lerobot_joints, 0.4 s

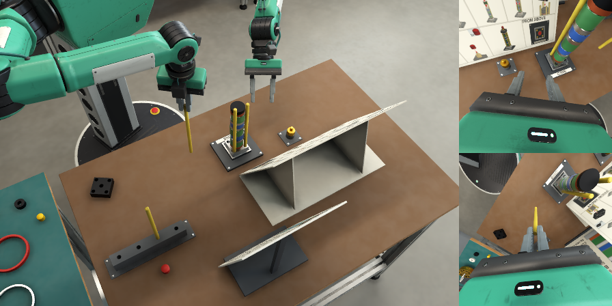R joints 115 32 -105 107 -70 83 -51, 527 -102 276, -1 -1 -100, 84 54 -1, 9. L joints 89 58 -108 118 62 -29 -156, 583 166 117, 46 -55 -70, -76 -65 0, 48. Torso joints 604. Camera 1061 -548 1080, -36 42 -83, 76 65 0
{"right_j1.pos": 114.9, "right_j2.pos": 31.8, "right_j3.pos": -105.0, "right_j4.pos": 107.5, "right_j5.pos": -70.0, "right_j6.pos": 83.1, "right_j7.pos": -50.9, "right_grip.pos": 8, "left_j1.pos": 89.0, "left_j2.pos": 58.3, "left_j3.pos": -108.4, "left_j4.pos": 118.2, "left_j5.pos": 62.4, "left_j6.pos": -29.3, "left_j7.pos": -156.1, "left_grip.pos": 43, "t1.pos": 604.2}

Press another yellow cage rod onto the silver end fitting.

{"right_j1.pos": 111.7, "right_j2.pos": 16.2, "right_j3.pos": -102.1, "right_j4.pos": 97.3, "right_j5.pos": -69.8, "right_j6.pos": 81.9, "right_j7.pos": -56.0, "right_grip.pos": 0, "left_j1.pos": 89.0, "left_j2.pos": 58.2, "left_j3.pos": -108.4, "left_j4.pos": 118.2, "left_j5.pos": 62.3, "left_j6.pos": -29.5, "left_j7.pos": -156.0, "left_grip.pos": 43, "t1.pos": 604.6}
